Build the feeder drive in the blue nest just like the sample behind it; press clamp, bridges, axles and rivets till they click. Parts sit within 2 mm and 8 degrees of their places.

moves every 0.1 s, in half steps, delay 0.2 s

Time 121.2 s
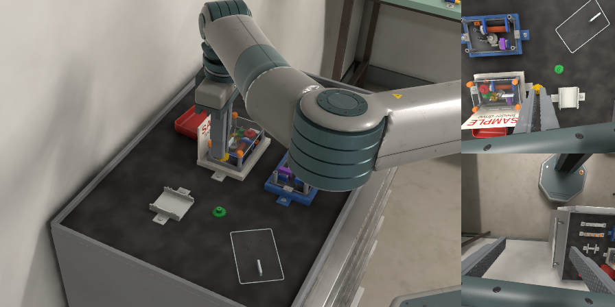C541 R611616587500600500447500415128e685570624 L509696471499600500455499411008e537620391

L649500555500556498500e482490547
L621512544501546496500
L585526531500532498500
L549536518501518496500
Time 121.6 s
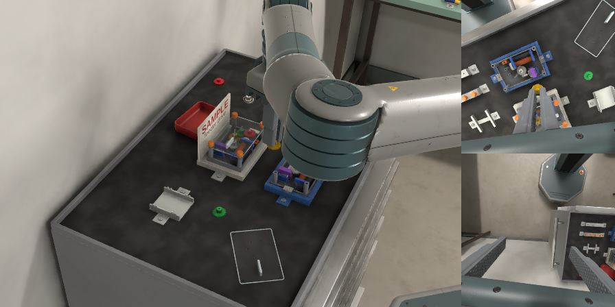C541 R611617587500600500447500415128e685570624 L533696480498600500428499430008e535619397

L525538508
L510528502500504498500
hold
hold
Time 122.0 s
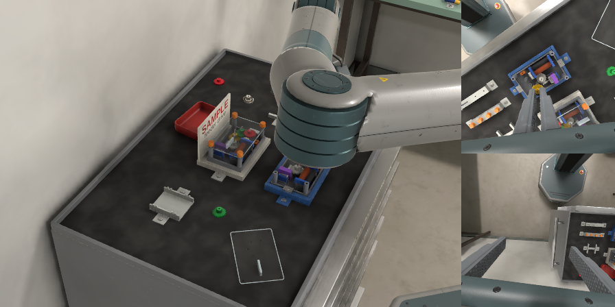C541 R611617587500600500447500415128e685570624 L541701484500600500421500438008e533621400

hold
hold
hold
hold
L500500500
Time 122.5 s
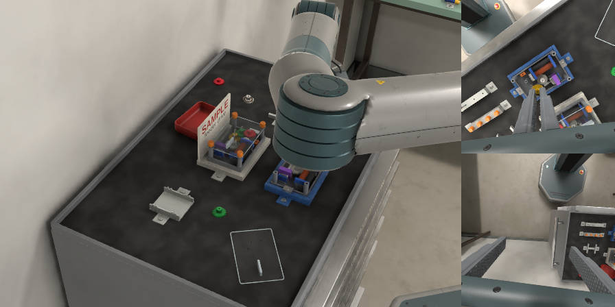C541 R611617587500600500447500415128e685570624 L541702484500600500421500439008e533622400

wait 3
L502500499
L500500498
L500504498
L500506498
L502508499
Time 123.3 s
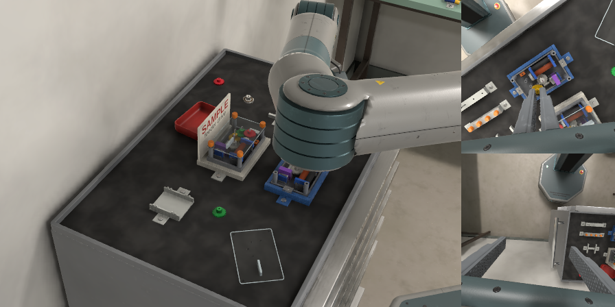C541 R611617587500600500447500415128e685570624 L541703484500600500421500439008e533622400

L502508499
L502508499
L502508499
hold
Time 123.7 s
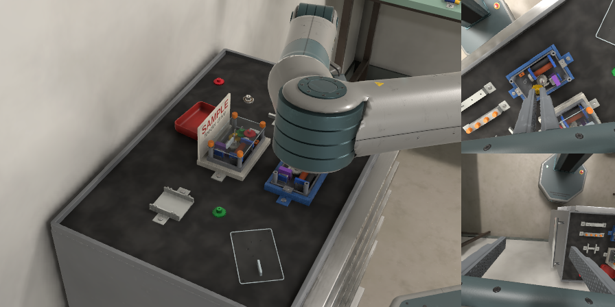C541 R611617587500600500447500415128e685570624 L541704484500600500421500439008e533623400

hold
L502498500
hold
hold
